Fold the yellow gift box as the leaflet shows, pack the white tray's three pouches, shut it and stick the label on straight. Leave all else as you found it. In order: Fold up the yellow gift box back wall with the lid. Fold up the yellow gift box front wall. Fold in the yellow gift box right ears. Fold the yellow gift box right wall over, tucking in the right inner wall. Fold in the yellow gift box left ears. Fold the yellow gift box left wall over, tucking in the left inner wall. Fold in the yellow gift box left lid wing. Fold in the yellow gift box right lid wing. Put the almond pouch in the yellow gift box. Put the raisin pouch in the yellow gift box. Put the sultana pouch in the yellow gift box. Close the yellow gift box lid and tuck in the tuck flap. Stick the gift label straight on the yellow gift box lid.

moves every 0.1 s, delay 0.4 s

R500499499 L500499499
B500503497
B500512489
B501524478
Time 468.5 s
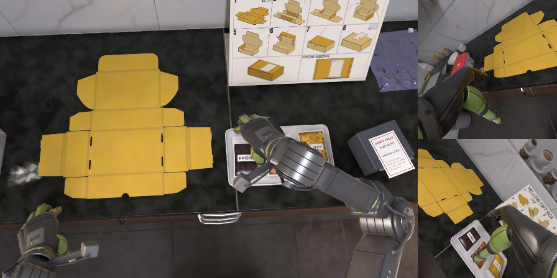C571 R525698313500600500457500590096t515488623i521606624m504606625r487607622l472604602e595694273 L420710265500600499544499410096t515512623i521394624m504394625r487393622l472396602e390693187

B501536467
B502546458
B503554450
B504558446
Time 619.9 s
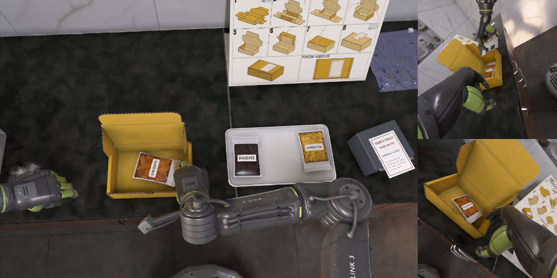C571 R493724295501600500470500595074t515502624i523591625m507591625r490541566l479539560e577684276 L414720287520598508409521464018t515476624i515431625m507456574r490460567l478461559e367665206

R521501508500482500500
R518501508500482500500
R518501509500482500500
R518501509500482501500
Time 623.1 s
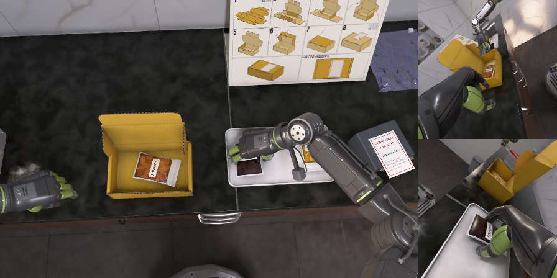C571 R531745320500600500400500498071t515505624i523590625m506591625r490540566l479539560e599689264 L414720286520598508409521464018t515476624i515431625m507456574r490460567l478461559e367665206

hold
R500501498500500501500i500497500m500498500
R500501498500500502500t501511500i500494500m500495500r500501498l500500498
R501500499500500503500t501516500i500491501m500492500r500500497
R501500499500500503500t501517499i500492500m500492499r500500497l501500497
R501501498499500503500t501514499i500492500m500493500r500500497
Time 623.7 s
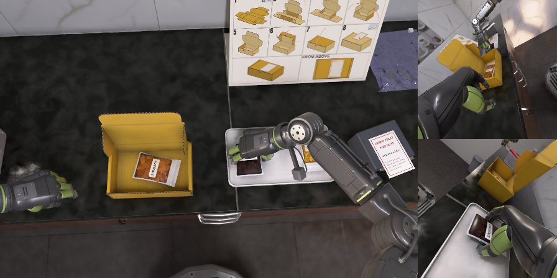C571 R531745320500600500400500498068t515508624i523590625m506592625r490540566l479539560e599689264 L415720286520598508409521464018t515476624i515431625m507456574r490460567l478461559e367665206

R501501498499500503500t500508499i500492499m500493499r500500497l501501498
R502500498500500502500t499501500i500495500m500495500r500500497l500500498
R502500499500500502500r500501498l500500498
R502500499500500502500t500501500l500500498
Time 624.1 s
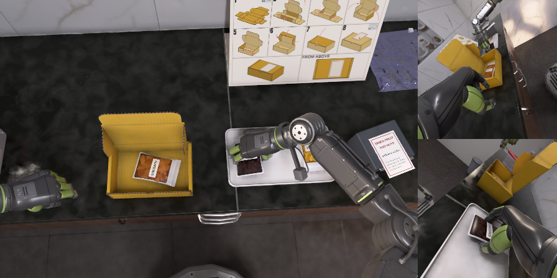C571 R531744320496600500400496498050t516519624i524583626m506585625r490540563l479539557e599690263 L414720286520598508409521464018t515476624i515431625m507456574r490460567l478461559e367665206

R502500499500500502500t500504500i500496500m500496500l500501499
R502499499500500502500
R502499499500500502500t500505500i500496500l500500501
R501499499500500502500m500497500
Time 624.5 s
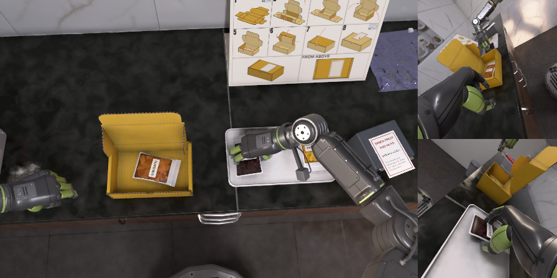C571 R531744320492600500400492498046t515520624i524580625m507582625r491540560l479540555e600691263 L414720286520598508409521464018t515476624i515431625m507456574r490460567l478461559e367665205

R501499499500500502500t500504500i499496500m500496500
R501498499500500502500t500505499i499495499
R501498499500500502500t500506499m500496499
R501498499t500507499i500495499m500496499l500500499
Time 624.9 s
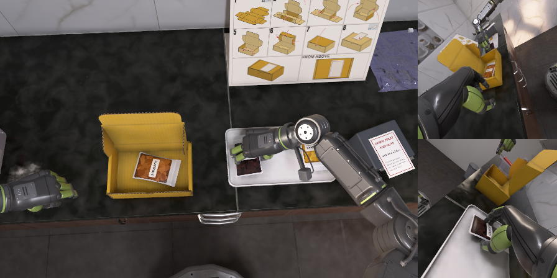C571 R531744320489599500401489498042t515522624i524579626m507580625r490541560l479540555e600691262 L414720287520598508409521464018t515476624i515431625m507456574r490460567l478461559e367665205

R501498499t500507499i500495499m500496499r499501499
R501497499t500507499m499495499r499501498l500501498
R501497499500500501500t500507499i500494500m499494499
R500497499t501508499i500494500m500494499r500501498
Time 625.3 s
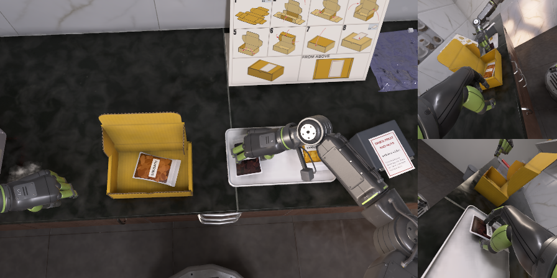C571 R531743320486599500401486498036t515525623i523576625m507577625r490541560l478540555e601692261 L414720286520598508409521464018t515476624i515431625m507456574r490460567l478461559e367665205

R501497499t501508498i499493499m500494499r500501498l500501499
R501497499t501508498m500494499l500501498
R501498499500500500500i499493499m500494499
R501498499t500505499
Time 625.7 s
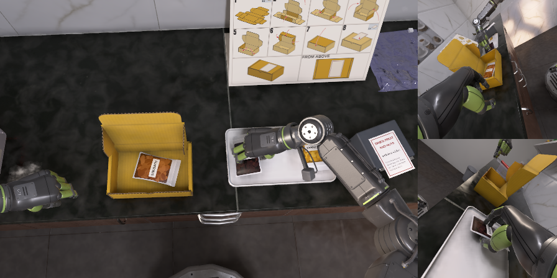C571 R531742320485599500401485498029t515529623i524573625m506574624r490542558l478541553e601692261 L414720286520598508409521464018t515476624i515431625m507456574r490460567l478461559e367665205

R501497499i500494499m500495499r500501499
R501497499500500501500t499505499
R501497500t500505499i500495499
R501497500t500505499m500498500
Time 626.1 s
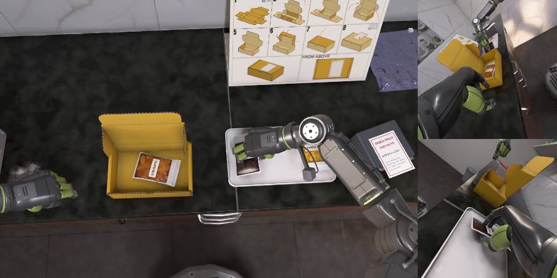C571 R531741320484599500401484498022t516533622i523569625m506571624r490543557l478542551e601691261 L414720286520598508409521464018t515476624i515431625m507456574r490460567l478461559e367665205

R501496499i500496499m500497500
R501496499
R501496499500500501500t500504500i499496500m500497500
hold
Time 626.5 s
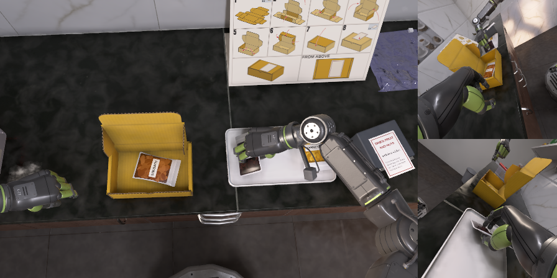C571 R531741320483599500401483498016t515536622i523566624m506567623r490543556l478542551e601691261 L414720287520598508409521464018t515476624i515431625m507456574r490460567l478461559e367665205

Rt500505499i499496499m500497499
Rt501507498i500495499m500496499
hold
R500497499
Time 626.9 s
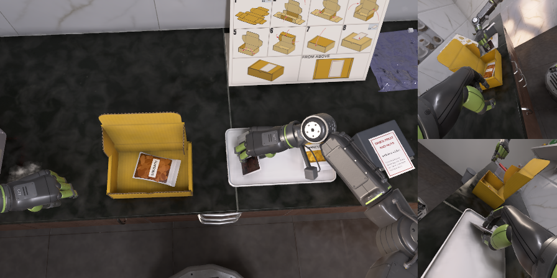C571 R531739320483598500402483498012t515537622i523564624m506565624r490543556l478542551e602691261 L414720287520598508409521464018t515476624i515431625m507456574r490460567l478461559e367665205

R501485499i500495499
R501473499m500496499
R499470497500503500500i499495499e506484501
R497474495500506500500t500506499
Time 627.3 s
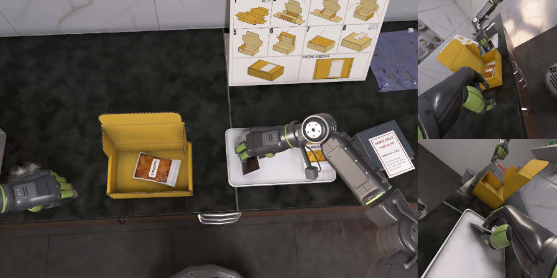C571 R531739320483598500402483498010t515538622i523563624m506564624r490543556l478542551e602691261 L414720287520598508409521464018t515476624i515431625m507456574r490460567l478461559e367665205

R495482491500511500500
R493489488500516500500t501507498
R492492487500518500500t501508497i500494498m499496499
R492493487500519501500
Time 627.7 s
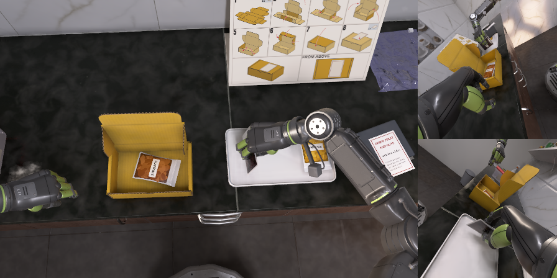C571 R530728319483599500402483502008t515539622i523561625m507563624r490543556l478542551e605685261 L414720287520598508409521464018t515476624i515431625m507456574r490460567l478461559e367665205

R492493487500519500500t501507498i499494498
R492493486500518500500
R491492486500518500500
R491493487499519500500t501508498
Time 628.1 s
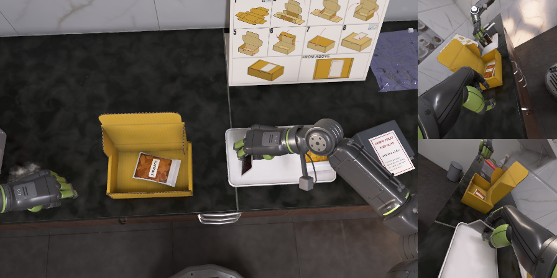C571 R527724315483598505405483528007t515539623i524561624m506563624r490543556l478542551e611682255 L415720286520598508409521464018t515476624i515431625m507456574r490460567l478461559e367665205

R490495488500519501500
R489497488500519501500
R489497488500518500500
R488497489501518500500
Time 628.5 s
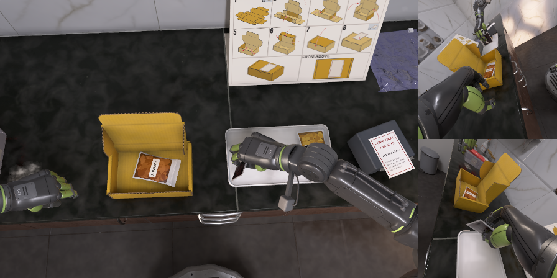C571 R523722310486599509415483549007t515539623i523561624m506562624r490543556l478542551e614679253 L415720286520598508409521464018t515476624i515431625m507456574r490460567l478461559e367665206

R488497489501519501500
R488498489501519501500
R488498489501519500500
R488497489501519500500
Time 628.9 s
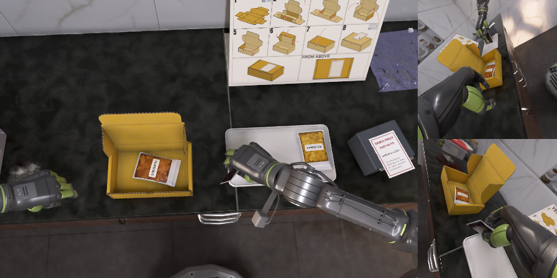C571 R519721305488598513431482571007t515539623i523561624m506562624r490543556l478542551e612682255 L415720286520598508409521464018t515476624i515431625m507456574r490460567l478461559e367665206

R488497489501519501500e472507520
R487498489500518501500t501509497i499494499m500496499
R480498490501517500500
R471498492501515499500
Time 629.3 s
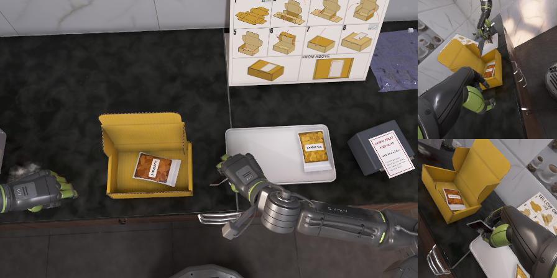C571 R512720301492598518458480588007t515539623i523561624m506562624r490543556l478542551e603687262 L414720286520598508409521464018t515476624i515431625m507456574r490460567l478461559e367665206

R459499494501513500500i500493498m500495499
R451499496502511500500e431505520
R447500498502510500500e429502514
R448500503503508500500t501510497i499493498m500495498e434500507
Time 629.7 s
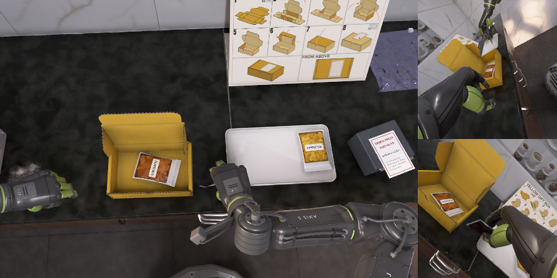C571 R503719297496598521482479596007t515539623i523561625m506562625r490543556l478542551e585690271 L415720286520598508409521464018t515476624i515431625m507456574r490460567l478461559e367665206

R450501510503506500500e442498501
R453502517502505500500e450497498
R463509527497505501500e462496497
R474519533492504501500e475490499
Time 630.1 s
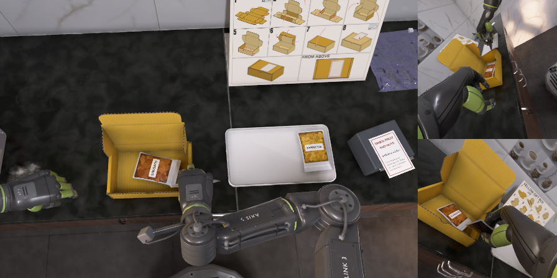C571 R483719297499597524496476597007t515539623i524560625m506562625r490543556l478542551e556692278 L414720287520598508409521464018t515476624i515431625m507456574r490460567l478461559e367666206

R486532528493502501500t501511496i498493497m500494497e487488501
R496541519497501501500e495500499
R502534509
R503519502
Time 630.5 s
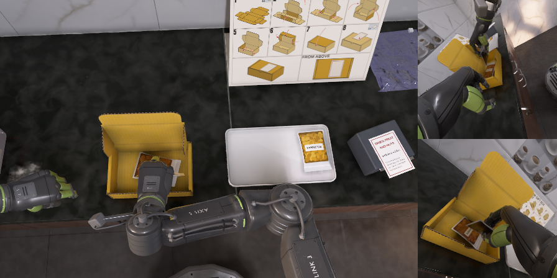C571 R465723306501598522504478598007t515539624i524560625m506562625r490543556l478542551e539690277 L414720286520598508409521464018t515476624i515431625m507456574r490460567l478461559e367666206

R503511500t502513496i500495499m500496500
hold
Rt502515495
R503506498
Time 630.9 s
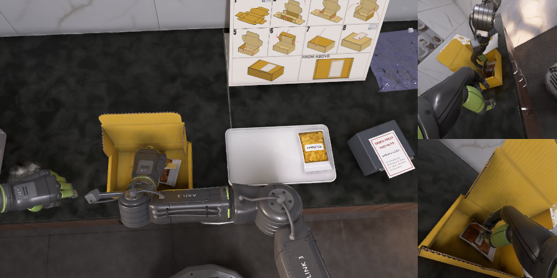C571 R462736313501598518506482598008t514537624i523559624m506561624r490543556l478542551e537691276 L414720286520598508409521464018t515476624i515431625m507456574r490460567l478461559e367666205

Rt501511497i499496499m499495498
R503506497t500503499i500498499m500498499
R503506496499499500500t500499500i500501500m500501500
Rt500497500i500503500m500503500
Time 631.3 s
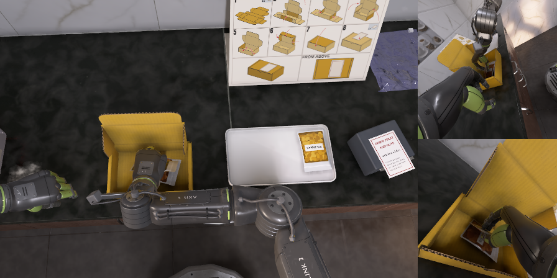C571 R462737313501598519506481598008t515537624i523560625m507562625r490543556l478542551e537691276 L414720286520598508409521464018t515476624i515431625m507456574r490460567l478461559e367666206

R503504496499499500500t500496499i500504500m500505500
R504503496500499499500t501481499i500517500m500516500r500498503l501498503
R504502496t501466498i501531500m500528500r500499503l501497504
R502500497t501467499i500533499m499526500r500499505l500499504
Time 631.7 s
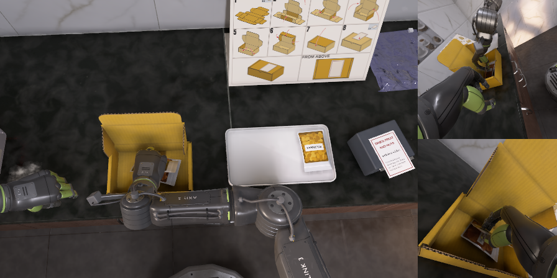C571 R462738313501598520505480598015t514534625i524562625m507565625r490543556l478542551e537691276 L414720287520598508409521464018t515476624i515431625m507456574r490460567l478461559e367666206

R501499497501499501500t500483500i500514500m500512500r500499503l500499502
R501499497500499501500t500498500i499500500m500501500r500497504l500500502
R502500498498499500500r500498504
R501500499497499500500t500503500r500500504l501500502
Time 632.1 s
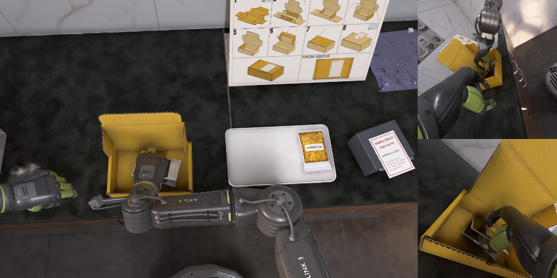C571 R462739311501598520504480598071t515504624i524591625m507590625r490542559l478540554e538692276 L414720287520598508409521464018t515476624i515431625m507456574r490460567l478461559e367666206

R501500500497500500500r500500502
R501500500498500500500r500500502l500500502
R501500499498499500500r500500501l500500502
R502500498497499500500
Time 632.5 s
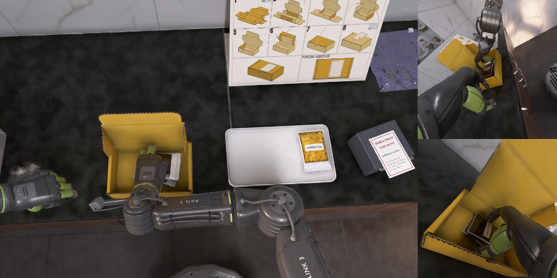C571 R462739311501598519503481598074t515502624i523592625m507591625r490540564l478540556e539692276 L414720286520598508409521464018t515476624i515431625m507456574r490460567l478461559e367666205

R502500499497499500500
R501500499498499501500
R501500499498500501500
R501500499497500500500
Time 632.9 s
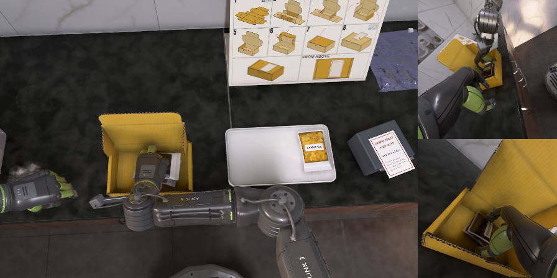C571 R462740311501599515502485599074t515503624i523591625m507591625r490540566l478539559e539692276 L414720287520598508409521464018t515476624i515431625m507456574r490460567l478461559e367666205

R501501499497499500500
R501501499498499500500m500499500
R502500499498500500500
R501500499498500500500
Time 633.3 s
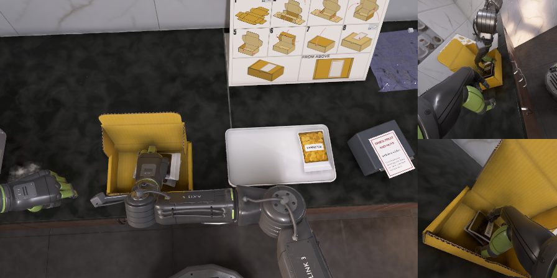C571 R462740311500599511501489599074t515503624i523591625m507591625r490540566l478540559e539693276 L414720287520598508409521464018t515476624i515431625m507456574r490460567l478461559e367666205

R501500499i501499500
hold
hold
Rm499498500
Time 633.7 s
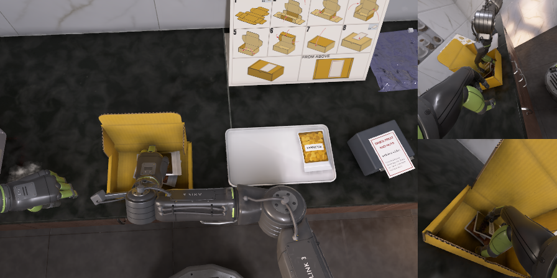C571 R462741310500600507500493600074t515503624i523591625m507592625r490540566l478540559e540693276 L414720286520598508409521464018t515476624i515431625m507456574r490460567l478461559e367666205

R502493499499499500500
R504481498497498500500i499500500e504488504
R506470498496498500500e506483506
R507468498495498500500m501501500e505482506
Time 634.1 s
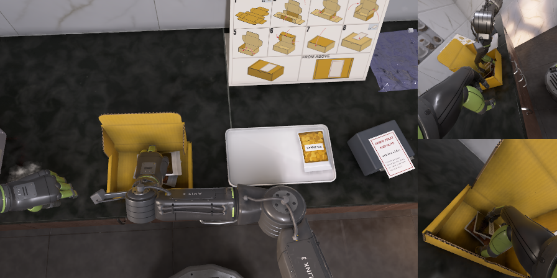C571 R462741310500600507500493600073t515503624i524591625m507591625r490540566l478540559e539693276 L414720287520598508409521464018t515476624i515431625m507456574r490460567l478461559e367666206

R509471487496498500500e507489504
R513476468e509493503
R524485462500498500500
R538491471500496500500
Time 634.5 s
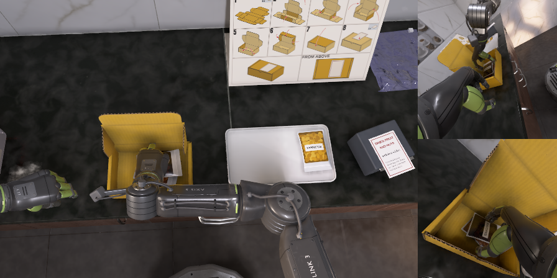C571 R464731310500600501498499600072t515503624i523591625m506590625r490540566l478540559e542687278 L414720287520598508409521464018t515476624i515431625m507456574r490460567l478461559e367666206

R545496483499493500500
R544499491499489500500
R540500497500486500500
R536500502500483499500
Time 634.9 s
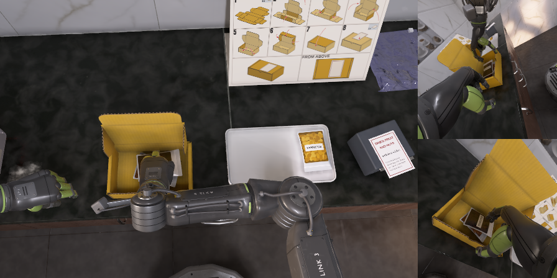C571 R471724298500600501494499600073t515503624i523591625m507591625r490540566l478540559e552686279 L414720286520598508409522464018t515476624i515431625m507456574r490460567l478461559e367666205

R533500504500482499500e549494488
R532500505500482500500e548492485
R535500506499482500500t500498500i500503500m500503500
R541500507499482500500
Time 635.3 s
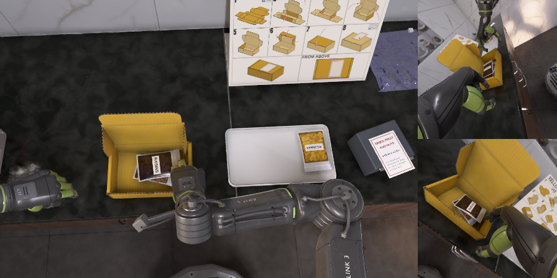C571 R489723295500600501477499597073t515503624i523591625m507591625r490540566l478540559e574686277 L415720287520598508409521464018t515476624i515431625m507456574r490460567l478461559e367666206

R546501507500483501500t500498500
R550501508500483501500
R552501509500483500500
R553501510500484500500
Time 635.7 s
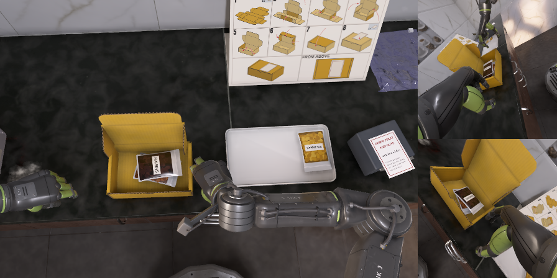C571 R507724298501600500448501585076t515502624i523593625m507593625r490540566l478540559e596683268 L414720286520598508409522464018t515476624i515431625m507456574r490460567l478461559e367666205

R553501510500483500500
R553501510500483500500
R553502509500483500500
R552502509501483500500e513492480
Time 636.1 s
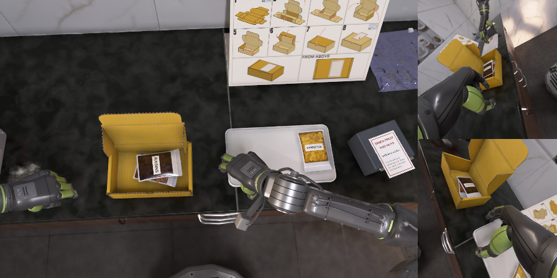C571 R529725302500600500428500570078t515501624i523593625m507593625r490540566l478540559e615679252 L415720286520598508409521464018t515476624i515431625m507456574r490460567l478461559e367666205

R548502510501482501500t500499500
R542503513500482500500
R532506516500482500500
R521508520500482500500
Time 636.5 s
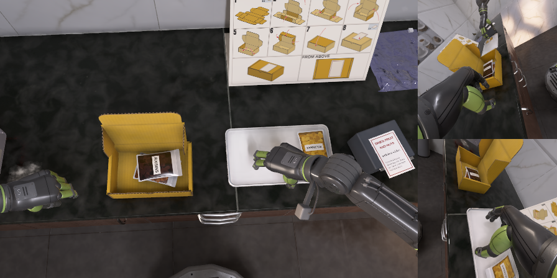C571 R552726306500600500413500550078t515501624i523593625m507593625r490540566l478540559e623676240 L415720286520598508409521464018t515476624i515431625m507456574r490460567l478461559e367666206

R516510523500481500500
R514510523501481500500
R514510523501482499500
R515509523501482499500
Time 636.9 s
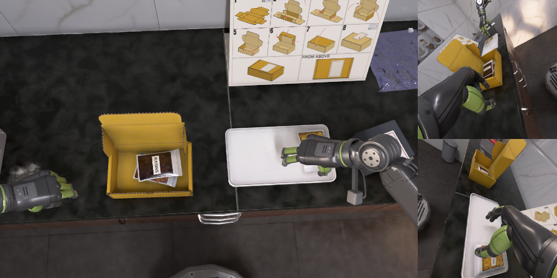C571 R566729314499600500403499525078t515500624i523594625m507593625r490540566l478540559e621678243 L415720286520598508409521464018t515476624i515431625m507456574r490460567l478461559e367666206

R511507517501486500500
R505503507500493500500
hold
hold
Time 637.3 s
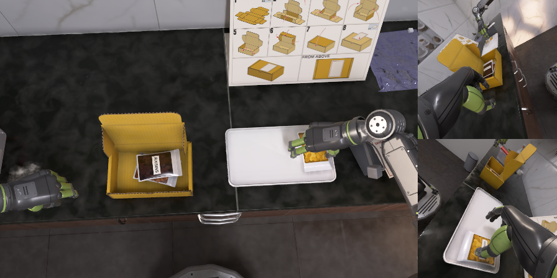C571 R572733323499600500400499501079t515500624i523594625m507593625r490540566l478540559e611681256 L415720287520598508409521464018t515476624i515431625m507456574r490460567l478461559e367666205

hold
R501511504t500501500i500499500m500499500
R500523507
R499524505
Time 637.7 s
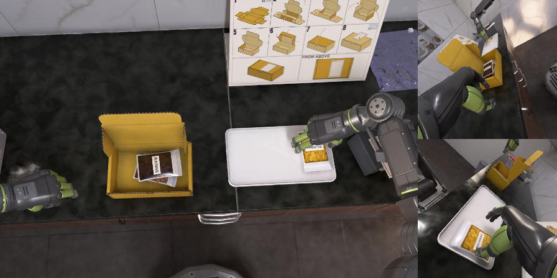C571 R574734326499600499400499491079t515500624i523594625m507593625r490540566l478540559e607682259 L415720287520598508409521464018t515476624i515431625m507456574r490460567l478461559e367666205

R499515501
R495507498
R490501498501500500500e500497500
R487499498e499498501
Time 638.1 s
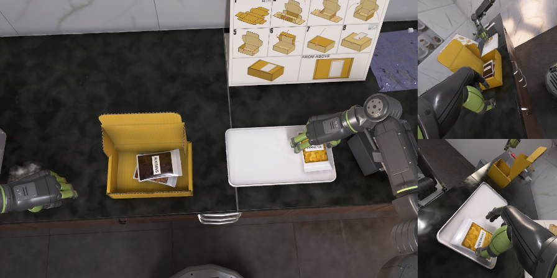C571 R574741328499600499400499491077t515501624i523593625m507593625r490540566l478540559e604685262 L415720287520598508409521464018t515476624i515431625m507456574r490460567l478461559e367666205

R490498499
R502492499
R515485500t500501501
R514488500
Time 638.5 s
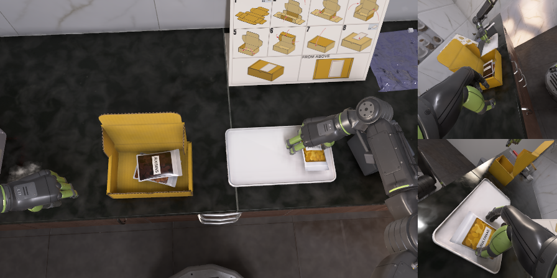C571 R570744328499600500400499491077t515500624i523593625m507593625r490540566l478540559e604685262 L415720286520598508409521464018t515476624i515431625m507456574r490460567l478461559e367665205

R505495499
hold
hold
Rt500500499
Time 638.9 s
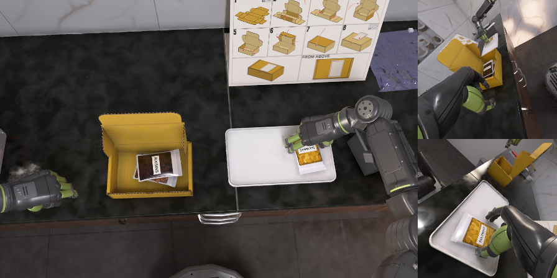C571 R573740328499600500400499491077t515501624i523593625m507593625r490540566l478540559e605684261 L415720287520598508409521464018t515476624i515431625m507456574r490460567l478461559e367665205

hold
R502502497500497500500
R504509493500492500500t500499500
R503512493500492500500
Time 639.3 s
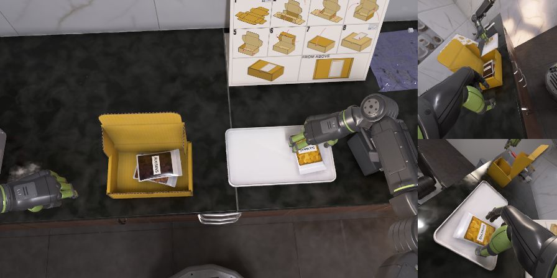C571 R573740328499600500400499491076t515501625i523593625m507593625r490540566l478540559e604684261 L415720287520598508409521464018t515476624i515431625m507456574r490460567l478461559e367665205

R502511495
R501508498t500506500i501494500m500495500
Rm500499500
R500502499i500494500
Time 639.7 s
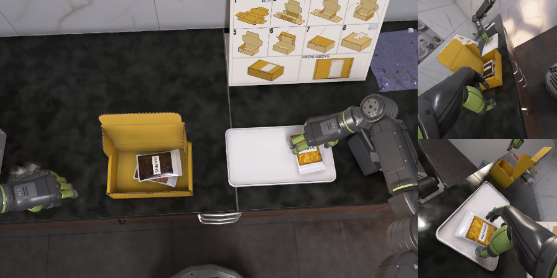C571 R574742327499600500401499483077t515501624i523593625m507593625r490540566l478540559e603685262 L415720286520598508409521464018t515476624i515431625m507456574r490460567l478461559e367665205

R500502499t500507500i500494500
Ri500499500
Rt500507500
hold
